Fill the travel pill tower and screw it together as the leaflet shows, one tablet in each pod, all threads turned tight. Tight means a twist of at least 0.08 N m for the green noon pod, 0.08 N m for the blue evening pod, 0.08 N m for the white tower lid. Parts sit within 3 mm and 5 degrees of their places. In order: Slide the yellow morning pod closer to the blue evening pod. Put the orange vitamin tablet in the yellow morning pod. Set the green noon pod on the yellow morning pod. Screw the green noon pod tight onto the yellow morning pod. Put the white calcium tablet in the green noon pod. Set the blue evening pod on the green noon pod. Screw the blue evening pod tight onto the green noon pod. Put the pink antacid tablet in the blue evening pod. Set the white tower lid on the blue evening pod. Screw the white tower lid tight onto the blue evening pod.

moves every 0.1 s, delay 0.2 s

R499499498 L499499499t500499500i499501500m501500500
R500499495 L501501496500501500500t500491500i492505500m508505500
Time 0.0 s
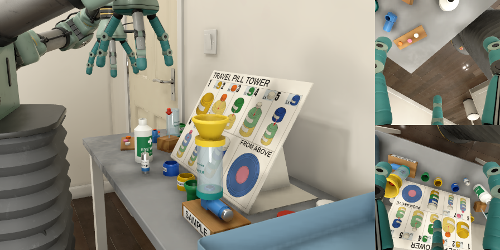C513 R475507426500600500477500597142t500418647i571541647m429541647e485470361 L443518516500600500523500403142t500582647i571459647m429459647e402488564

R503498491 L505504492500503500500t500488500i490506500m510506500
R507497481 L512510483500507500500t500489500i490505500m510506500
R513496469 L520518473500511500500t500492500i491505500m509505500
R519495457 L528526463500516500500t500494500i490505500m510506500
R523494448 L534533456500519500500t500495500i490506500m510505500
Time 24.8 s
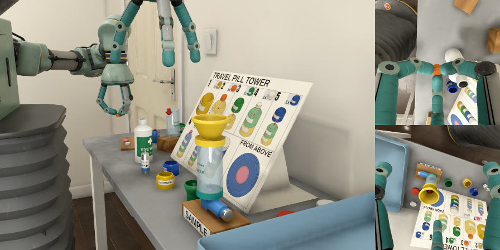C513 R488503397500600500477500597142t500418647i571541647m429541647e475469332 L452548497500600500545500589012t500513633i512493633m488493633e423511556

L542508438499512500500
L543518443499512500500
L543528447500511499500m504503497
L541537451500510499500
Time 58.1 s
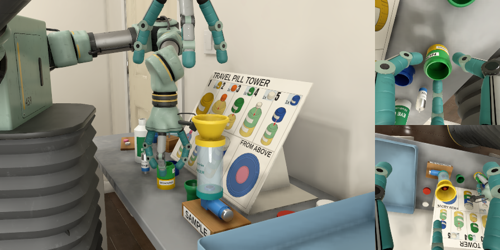C513 R498503390500600500489500599142t500418647i571541647m429541647e477469328 L486571452499600499511499401053t500535647i530483646m470483647e481494520

L498499501501425500500
L499499500500425500500
L499499500500425499500
L499499500500426500500
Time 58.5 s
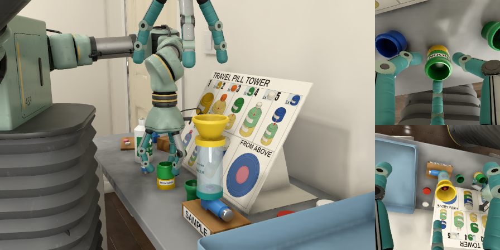C513 R498503390500600500489500599142t500418647i571541647m429541647e477469328 L486571452500600500582500442053t500535647i530483646m470483647e481500521

L499499500500426500500
L499499501500426500500
L499499501500429500500
L498499501500449500500
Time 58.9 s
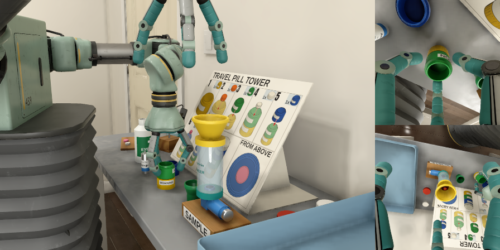C513 R498503390500600500489500599142t500418647i571541647m429541647e477469328 L486571452500600500594500533053t500535647i530483646m470483647e481508522

L499499500500472500500
L499499500
hold
hold
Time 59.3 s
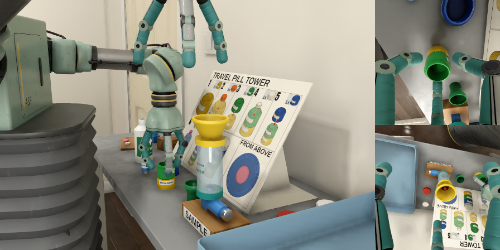C513 R498503390500600500489500599142t500418647i571541647m429541647e477469328 L486571452500600500571500570053t500535647i530483646m470483647e480512522

hold
L499500500500476500500t500494500i496502500m505503500
L499501500500457500500
L499501500500458500500t500494500i496502500m505503500
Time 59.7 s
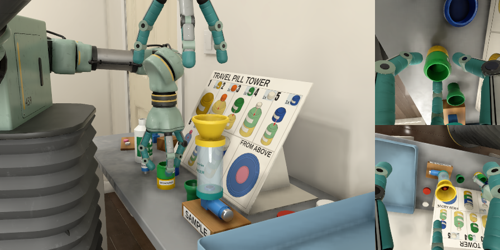C513 R498503390500600500489500599142t500418647i571541647m429541647e477469328 L486571452500600500561500579048t500532647i529484646m472484647e480512522

L499500500500475500500t500494500i496502500m505503500
L499499500500490500500t500499500i496502500m505503500
Li496502500m500500499
L499501500t500493498i494504498m507505497
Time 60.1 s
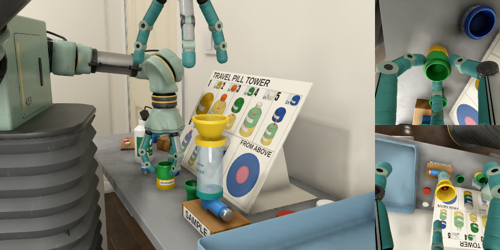C513 R498503390500600500489500599142t500418647i571541647m429541647e477469328 L486572452500600500535500594041t500528647i525485647m476485647e480516522

L499504501500504500500t500483493i483510492m518511491
L499504501500525499500t500480492i480512490m523513489
L499504501500549499500t500480491i479512489m523514488
L499504500500568500500t500479491i477514488m525516486
